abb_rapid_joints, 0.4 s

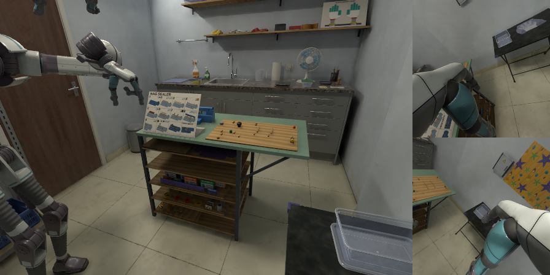R joints 113 47 -57 104 -104 106 -131, 649 -220 1495, 0 0 -100, 100 0 0, 119, tips 21 -14 152, 30 130 154, 6 130 155. L joints 89 36 -68 117 50 -97 70, 658 43 1178, -1 1 -100, -100 0 1, 63, tips 22 -1 153, 22 -114 155, 8 -54 93. Torso joints 545. Base. Camera 1022 -843 1395, -3 91 -41, 100 2 -4
T_ROB_R: MoveAbsJ [113.0,47.4,-57.0,103.9,-104.4,106.3,-130.6], vmax, fine, tool0;
T_ROB_R: g_MoveTo 119.0;
T_ROB_R: Set_thumb [21.3,-13.6,151.9];
T_ROB_R: Set_index [30.0,129.6,153.6];
T_ROB_R: Set_middle [5.7,130.3,154.5];
T_ROB_L: MoveAbsJ [88.7,36.3,-68.3,117.1,50.0,-97.1,70.1], vmax, fine, tool0;
T_ROB_L: g_MoveTo 62.8;
T_ROB_L: Set_thumb [21.8,-0.9,153.4];
T_ROB_L: Set_index [21.7,-114.0,154.7];
T_ROB_L: Set_middle [8.5,-54.1,92.9];
Set_torso [544.7];
Set_base [0.0,0.0,0.0];

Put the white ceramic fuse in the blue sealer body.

T_ROB_R: MoveAbsJ [113.2,47.3,-56.9,103.9,-104.4,106.3,-130.6], vmax, fine, tool0;
T_ROB_R: Set_thumb [21.2,-13.5,151.9];
T_ROB_L: MoveAbsJ [82.4,32.7,-74.9,116.0,40.3,-93.3,75.8], vmax, fine, tool0;
T_ROB_L: g_MoveTo 39.8;
T_ROB_L: Set_thumb [22.3,-17.0,144.7];
T_ROB_L: Set_index [22.2,-96.9,142.8];
T_ROB_L: Set_middle [8.5,-53.9,92.8];
Set_base [0.0,0.1,0.0];
